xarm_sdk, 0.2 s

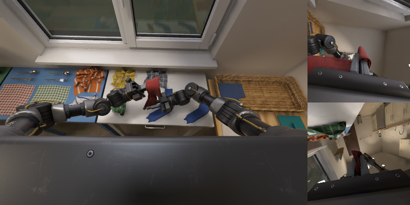R 406 34 943, -24 97 -5, -97 -24 0, 11. L 439 -2 1124, 17 -91 36, -19 33 92, 4. Base. Head 0 64. Camera 112 0 1603, 43 0 -90, 0 -100 0
right.set_servo_cartesian([405.9, 34.1, 943.5, 175.7, 86.9, -80.3])
right.set_gripper_position(82)
left.set_servo_cartesian([439.1, -1.6, 1123.7, 68.5, -6.5, 13.4])
left.set_gripper_position(30)
base.move(0.0, 0.0, 0.0)
head.move(0.1, 64.2)

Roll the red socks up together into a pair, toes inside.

right.set_servo_cartesian([406.9, 33.1, 943.3, 175.6, 86.9, -81.0])
right.set_gripper_position(58)
left.set_servo_cartesian([439.1, -1.5, 1120.8, 69.3, 2.5, 10.3])
left.set_gripper_position(37)
